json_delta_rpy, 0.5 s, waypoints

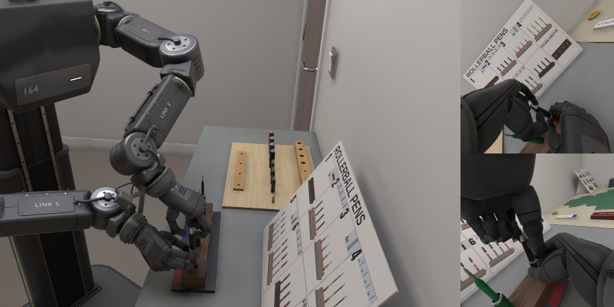R 581 -38 72, 49 69 -53, 82 -58 0, 7, tips 13 29 104, 19 48 105, 4 50 105, -9 36 47, -18 35 43. L 579 -38 118, 4 6 -100, -91 -41 -7, 7, tips 16 -26 89, 15 -54 92, 6 -38 57, -8 -34 51, -18 -34 46. Base. Camera 978 -480 616, -51 73 -46, 81 58 2

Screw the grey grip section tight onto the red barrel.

{"right": {"position": {"x": -1.7, "y": -1.0, "z": -0.6}, "rotation": {"roll": 0.0, "pitch": 0.1, "yaw": 0.0}, "grip": 0.00, "thumb": {"thumb_x": 0.9, "thumb_y": 15.2, "thumb_z": -5.7}, "index": {"index_x": -1.9, "index_y": -11.6, "index_z": -5.1}, "middle": {"middle_x": -0.1, "middle_y": -7.8, "middle_z": -3.1}, "ring": {"ring_x": -0.2, "ring_y": 0.3, "ring_z": -0.1}, "little": {"little_x": 0.3, "little_y": 0.0, "little_z": 0.0}}, "left": {"position": {"x": -0.2, "y": 0.0, "z": 0.2}, "grip": 0.00, "thumb": {"thumb_x": -1.2, "thumb_y": -14.6, "thumb_z": -4.6}, "index": {"index_x": 3.0, "index_y": 17.0, "index_z": -6.3}, "middle": {"middle_x": 0.0, "middle_y": 0.0, "middle_z": 1.1}, "ring": {"ring_x": 0.0, "ring_y": 0.0, "ring_z": 1.6}, "little": {"little_x": 0.1, "little_y": 0.0, "little_z": 0.6}}, "base": {"forward": 0.1, "left": 0.0, "turn_left": 0.0}}
